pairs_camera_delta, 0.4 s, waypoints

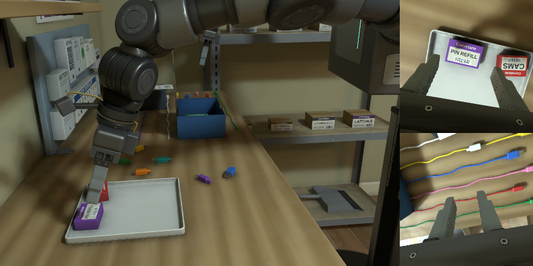R 7 -275 1391, -24 92 30, -7 -32 94, 31. L -183 92 645, -32 91 27, -11 -32 94, 73. Base. Camera 371, -2 -94 -33

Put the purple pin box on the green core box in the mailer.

R: position x=+0 y=+0 z=+0 | L: position x=-17 y=+51 z=+12 rotation rx=+0.0 ry=+1.4 rz=+0.5 grip=-4
